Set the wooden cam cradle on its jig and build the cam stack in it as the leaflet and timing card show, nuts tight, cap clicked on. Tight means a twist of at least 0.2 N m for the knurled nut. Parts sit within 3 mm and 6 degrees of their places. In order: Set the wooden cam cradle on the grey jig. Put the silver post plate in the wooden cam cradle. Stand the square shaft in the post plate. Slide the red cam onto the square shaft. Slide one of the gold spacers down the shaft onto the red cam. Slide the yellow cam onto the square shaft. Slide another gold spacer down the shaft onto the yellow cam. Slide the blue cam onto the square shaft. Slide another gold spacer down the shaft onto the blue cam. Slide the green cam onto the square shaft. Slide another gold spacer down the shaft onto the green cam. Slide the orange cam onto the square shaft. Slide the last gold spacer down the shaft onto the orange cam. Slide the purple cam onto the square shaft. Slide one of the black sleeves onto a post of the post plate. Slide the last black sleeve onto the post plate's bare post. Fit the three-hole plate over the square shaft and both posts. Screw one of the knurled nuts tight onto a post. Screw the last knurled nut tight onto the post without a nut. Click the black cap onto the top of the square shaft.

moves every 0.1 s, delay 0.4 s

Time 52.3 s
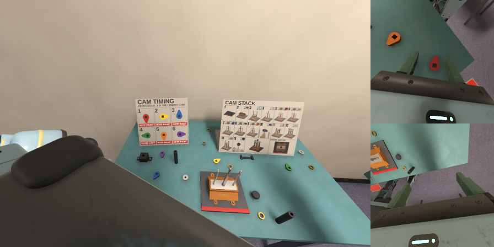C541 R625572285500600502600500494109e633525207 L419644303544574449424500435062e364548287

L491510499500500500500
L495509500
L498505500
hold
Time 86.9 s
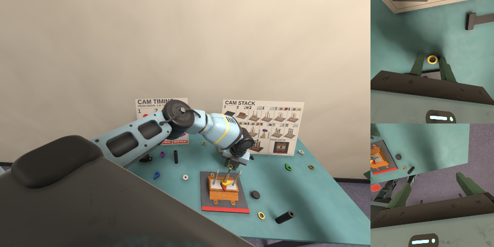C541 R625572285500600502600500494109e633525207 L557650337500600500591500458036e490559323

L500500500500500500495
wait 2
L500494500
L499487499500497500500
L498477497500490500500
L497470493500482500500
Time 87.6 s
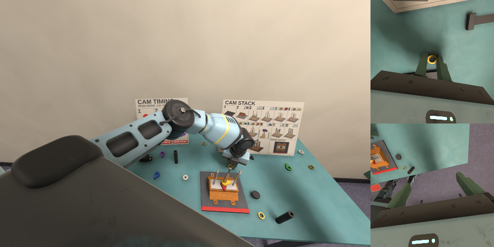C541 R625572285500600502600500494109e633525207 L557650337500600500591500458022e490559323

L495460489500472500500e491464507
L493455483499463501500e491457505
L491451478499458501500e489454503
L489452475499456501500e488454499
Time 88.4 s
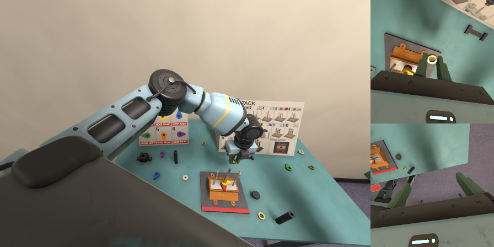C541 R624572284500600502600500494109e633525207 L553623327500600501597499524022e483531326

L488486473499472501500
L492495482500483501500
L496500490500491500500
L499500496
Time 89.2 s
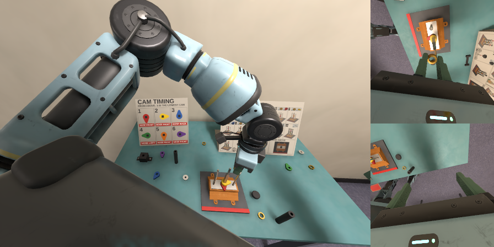C541 R625572285500600502600500494109e633525207 L544603307500600501542499591022e478508320

L493501505
L491503507
L491504507
L493509504499500500500
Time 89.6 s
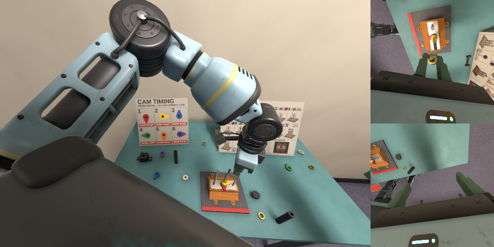C541 R625572285500600502600500494109e633525207 L544603307500600500542500591022e478509320

L497513501
L500517500e506506500
L501519500
L500518500
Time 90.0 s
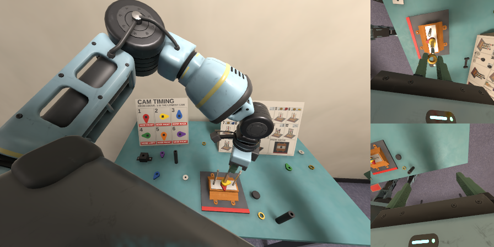C541 R625572285500600502600500494109e633525207 L540604310500600500542500591022e475510323

L500516499
L500510500
L500506500
L500504500
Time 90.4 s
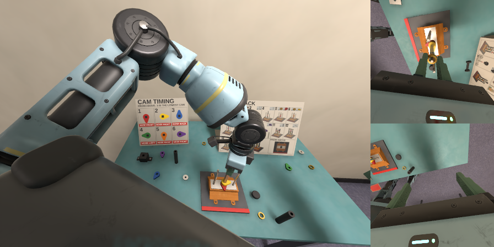C541 R625572285500600502600500494109e633525207 L540612310500600499542501591022e478514323

hold
hold
L500503500
L500509500
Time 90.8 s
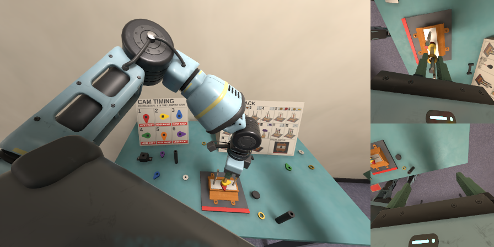C541 R625572285500600502600500494109e633525207 L540616310500600499542501591022e479516324

L500517500
L500523500e503520507
L501526500e503524508
L500526500e503523507
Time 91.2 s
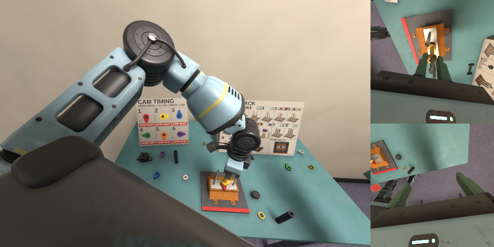C541 R625572285500600502600500494109e633525207 L540618310500600499542501591022e479517324

L500518500e501518505
L499520500e501518505
L499521501e502516504
L499521501499500500500
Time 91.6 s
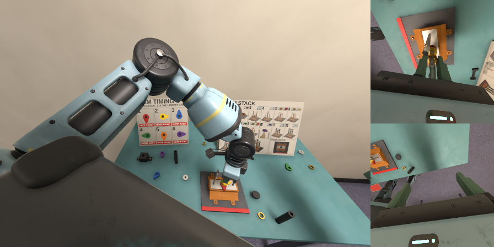C541 R625572285500600502600500494109e633525207 L540627310500600499542501591022e481525326

hold
hold
L497518501
L497514501
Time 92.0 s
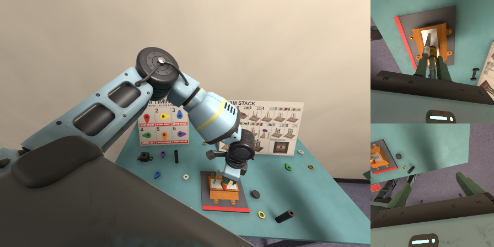C540 R625573285500600502600500494109e634525208 L541627310501600500542500591022e481527328

L497506501
L497497501
L498487501
L499478500
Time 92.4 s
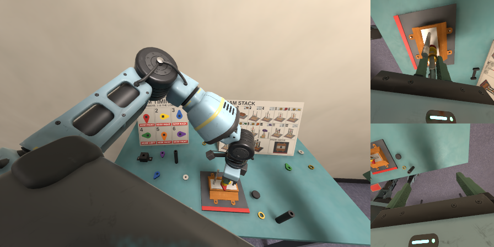C540 R625572285500600502600500494109e633525207 L541627310501600499542500591021e480527328

L499476499e494484497
L499478499e494485497
L500479500e494487498
L500478500e494489498
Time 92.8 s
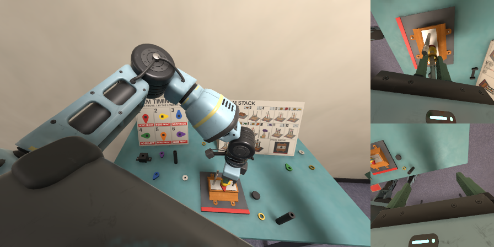C541 R624571284500600503600500494109e633525206 L540622309501600499542500591021e477524327

L500479500e494490498
L501478501
L504483502
L507487504
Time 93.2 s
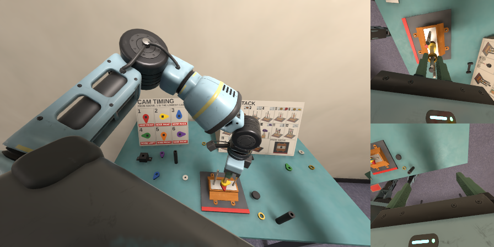C541 R624572284500600502600500494109e633525207 L540612309500600499542501591021e475518327

L509491504
L508496504
hold
hold
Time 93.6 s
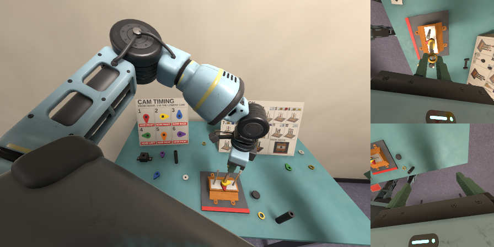C541 R625572285500600502600500494109e633525207 L542604311500600499542501591021e473515326

hold
hold
L501500505
L502501512
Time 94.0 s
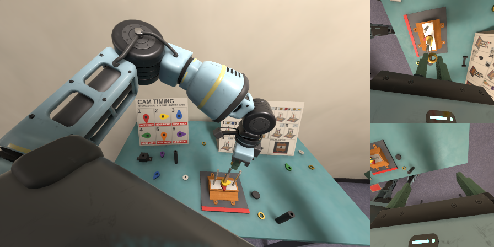C541 R625572285500600502600500494109e633525207 L544603312500600499542501591021e474515326

L502507520
L502516528e500513506
L502528533e502521507
L503538535e504529508
L503544533500500499500e506533507
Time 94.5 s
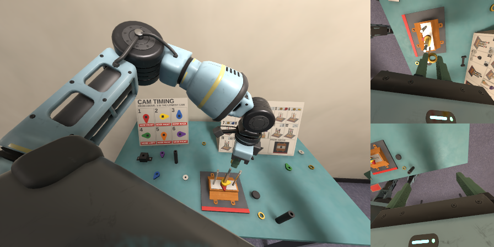C541 R625572285500600503600500494109e633525207 L544603315500600499542501591021e474518327

L503549529e508537505
L502550526e509538503
L502549522e509538500
L501545517e508535499
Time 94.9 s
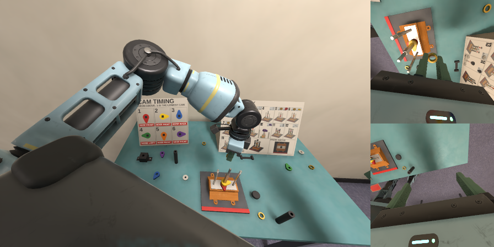C541 R625572285500600503600500494109e633525207 L545616330500600499542501591021e476530330

L502536512e505531498
L501525507e501525499
L501514504e499516499
L500507502
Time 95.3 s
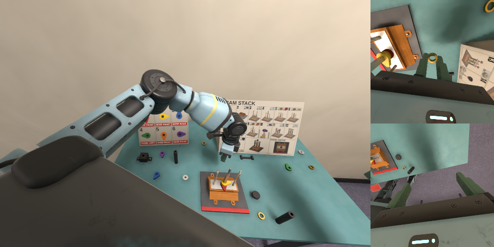C541 R625572285500600502600500494109e633525207 L546638340500600498542501591021e480546330

hold
hold
hold
hold
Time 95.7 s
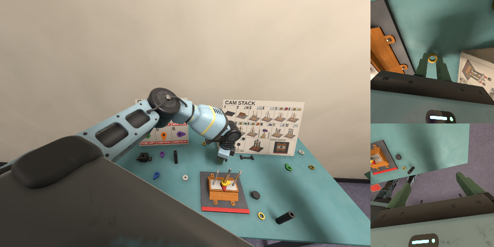C541 R625572285500600503600500494109e633525207 L546647343501600499542501591021e480554330

L500500500
L500501500499499499500
L500503500
L499505501500500500500
L500506500
L500506500
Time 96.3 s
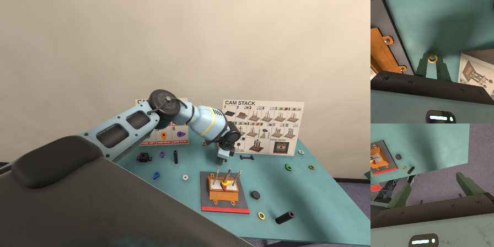C541 R625572285500600502600500494109e633525207 L546648343501600498542501591021e480554330

L500506500
L500505500
L500500500
hold
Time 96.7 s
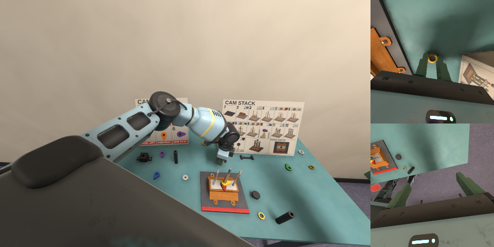C541 R625572285500600502600500494109e633525207 L546650343501600499542501591021e480556330

hold
hold
hold
hold
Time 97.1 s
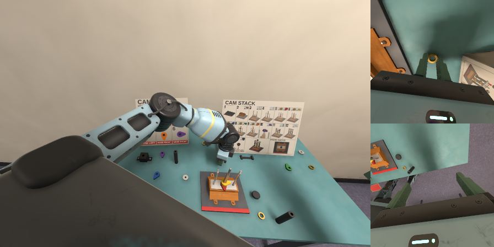C541 R625572285500600502600500494109e633525207 L546650343501600499542501591021e480556330

L500500499500500500516
hold
L500496500500499500500
L500493501501497500500
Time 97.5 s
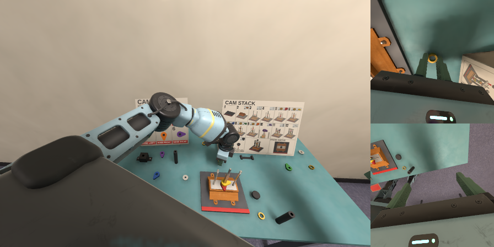C541 R625572285500600502600500494109e633525207 L546650343501600499542501591021e480556330

L500492501501492501500
L499493500501487503503
L499494500501480505500
L498496501501474506503
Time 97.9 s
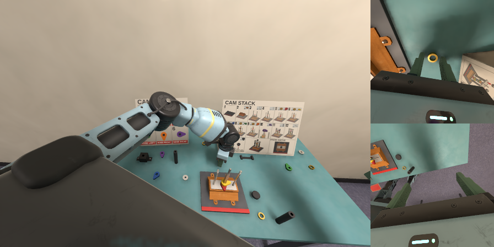C541 R625572285500600502600500494109e633525207 L546648343501600499540500592037e480555330

L498498500500470507500e513499492
L498498499500467508500
L498497499499467508500
L498498499497467508505
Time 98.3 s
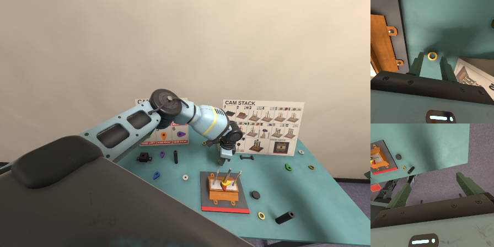C541 R625572285500600502600500494109e633525207 L545646344495600500512500599043e482553329

L498497499497467507500
L499497498496467507500
L499497499495467506500
L500497499494467505504
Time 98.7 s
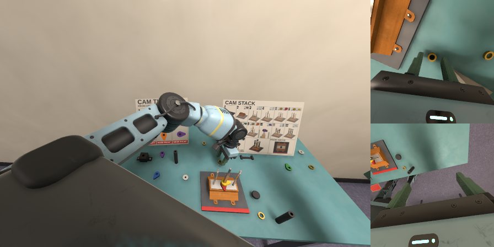C541 R625572285500600502600500494109e633525207 L545645344484599493462500593048e488556325

L500498499494467505500
L500499499493467504503
L501499499493467503500
L501500500492467502500
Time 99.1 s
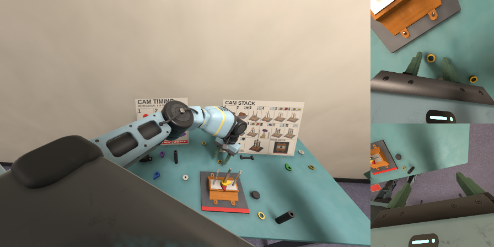C541 R625572285500600502600500494109e633525207 L544643343483596478421500562052e490561323

L502501500492468501500
L502502500493469500504
L503501500494473499500e478497514
L503500500495478499500
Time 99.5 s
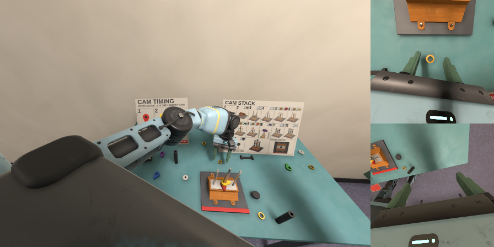C541 R625572285500600502600500494109e633525207 L545643342494592461401500515055e488565323

L502500500496485499500
L501501500498491499500
L501500500499496500500
hold
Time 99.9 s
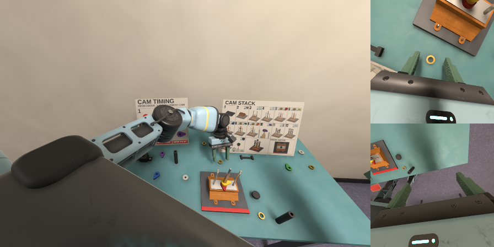C541 R625572285500600502600500494109e633525207 L546644342512588454403500474059e480565328

L500500500
hold
hold
hold
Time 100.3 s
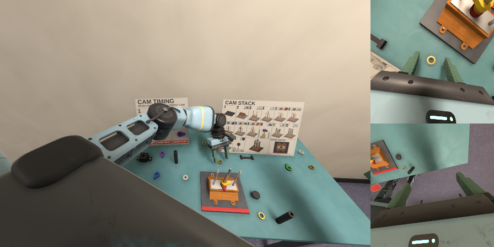C541 R625572285500600502600500494109e633525207 L546644342517587453406500466059e478565329

L500506499500500500481
L500512499500500499477
L500513499
L500509500
L500505500
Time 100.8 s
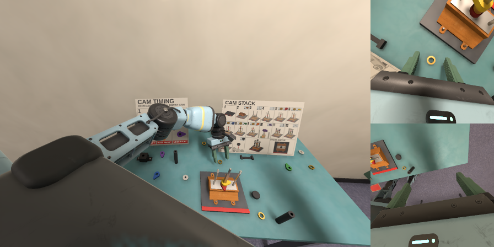C541 R625572285500600502600500494109e633525207 L546645342517587453406500466055e478566329

hold
hold
L500500500500500500483
hold
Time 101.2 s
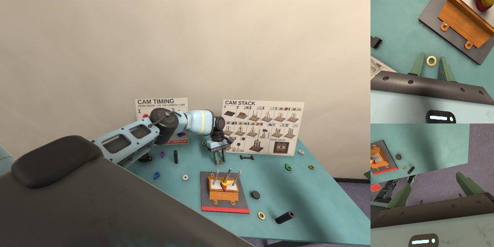C541 R625572285500600502600500494109e633525207 L546649342517587453406500466036e479569328

hold
hold
L500500500500500500497
hold
hold
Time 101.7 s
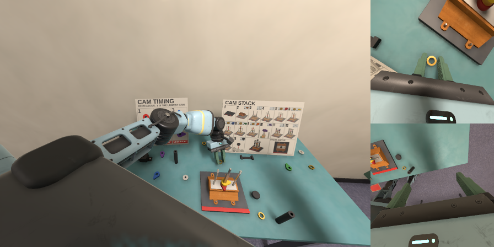C541 R625572285500600502600500494109e633525207 L546649342517587453406500466021e479569328

L500495500
L500488499
L499478498500502500500
L498471495500505500500
L497463491500507500500e491471510
L497457487500509500500e491466509
L496451483500511500500e491465507
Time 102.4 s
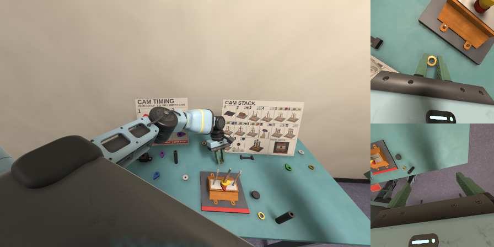C541 R625572285500600502600500494109e633525207 L546645342517587453406500466021e476566330

L494448479499513501500e491466505
L493447475499513501500e491466504
L493452471500512500500e491469502
L493461471500511500500e492474500
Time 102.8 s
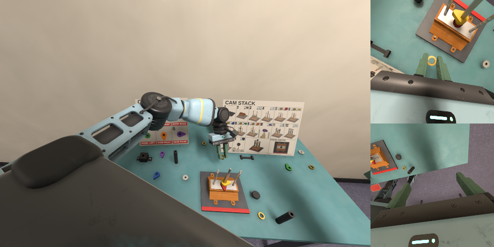C541 R625572285500600502600500494109e633525207 L545628337512587452403501478021e472552334

L493472473499509500500e495481499
L495488478499506501500
L498495486500504500500
L499500493
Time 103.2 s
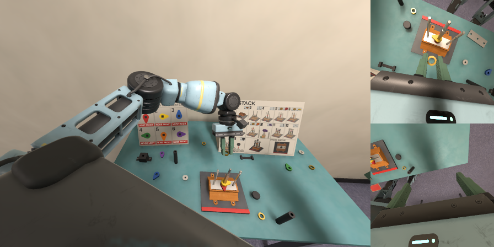C541 R625572284500600503600500494109e633525207 L542606326502587451400501496021e468537334

hold
hold
L500500492
L500502484499500501500
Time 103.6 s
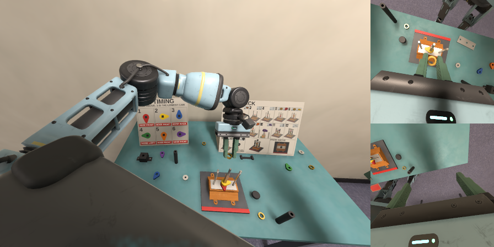C541 R625572285500600502600500494109e633525207 L540601318498587450400500505021e467535335

L499503479
L499504477
L500507485
L500512494
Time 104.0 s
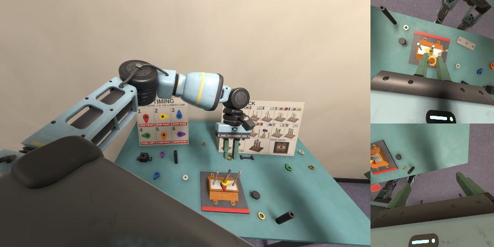C541 R625572285500600502600500494109e633525207 L540601315498586450400500505021e467535334

L500517499e503506500
L500521500
L501519500
L500516500
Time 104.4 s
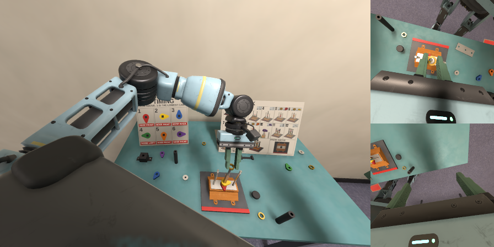C541 R625572285500600502600500494109e633525207 L540604308497586450400500504021e467536335

L500511501
L500507501
L500503500
hold
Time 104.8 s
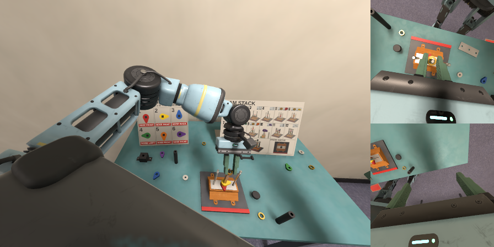C541 R625572285500600502600500494109e633525207 L540612307497586449400500505021e468540335

L500500500
hold
L500501500
L500504500
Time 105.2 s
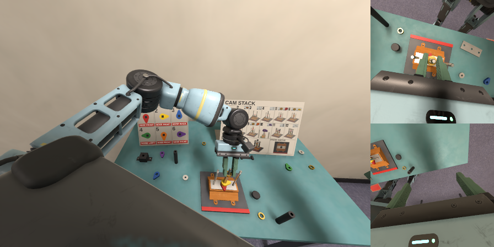C541 R625572285500600502600500494109e633525207 L540615307497586449400500505021e469541335

L500508500
L500516500
L500522500
L500525500e505512499
L500524500
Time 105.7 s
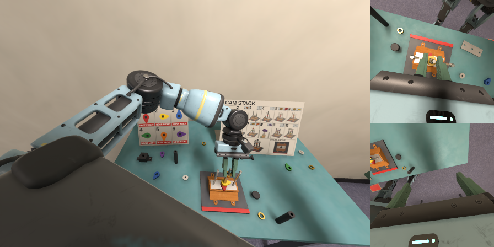C541 R625572285500600502600500494109e633525207 L540617307497586449400500505021e469542335

L500517500
L500511500
hold
L500502500
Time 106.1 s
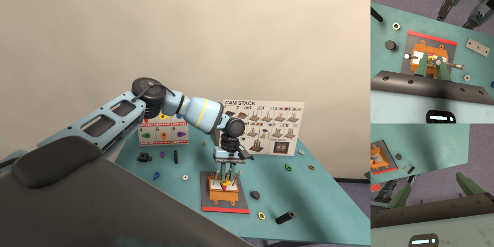C541 R624572284500600502600500494109e633525207 L540627307497586449400499505021e471548334

hold
hold
hold
hold
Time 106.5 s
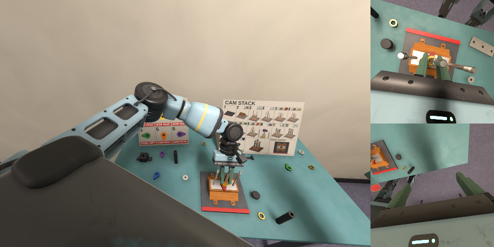C541 R624572284500600502600500494109e633525207 L540630307497586449400500505021e471550334

L500501500
L500503500
L500504500
L500504500
L500500500
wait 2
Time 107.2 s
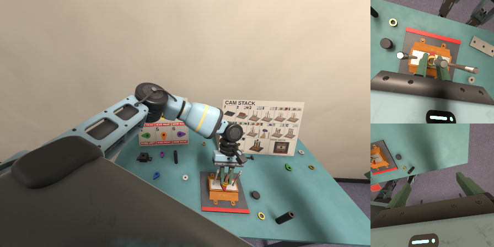C541 R624572284500600502600500494109e633525207 L540631307497586449400500505021e471551334

hold
hold
hold
L500500500500500500514
L500499501
